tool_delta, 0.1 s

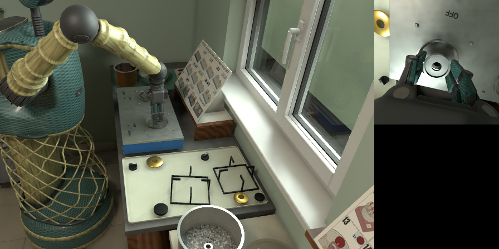R -98 867 1322, 1 100 0, -22 0 97, 56. Base. Camera 1006, 3 57 82, 100 -5 0

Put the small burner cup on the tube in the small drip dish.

R500501504500500500492 B500500500
